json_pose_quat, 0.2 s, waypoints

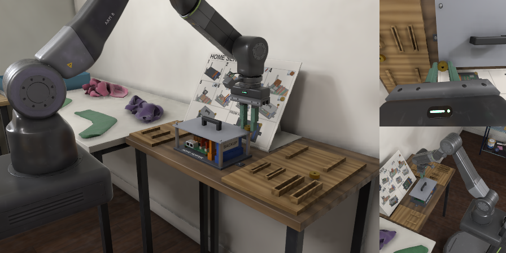R 618 -120 103, 0 0 -100, -12 99 0, 25. Base. Camera -114 -820 446, 56 76 -32, 80 -60 -2
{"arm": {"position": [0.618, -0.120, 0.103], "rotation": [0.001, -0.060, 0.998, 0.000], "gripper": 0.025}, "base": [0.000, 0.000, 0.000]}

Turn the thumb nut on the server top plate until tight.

{"arm": {"position": [0.618, -0.119, 0.105], "rotation": [0.005, -0.062, 0.998, 0.001], "gripper": 0.033}}
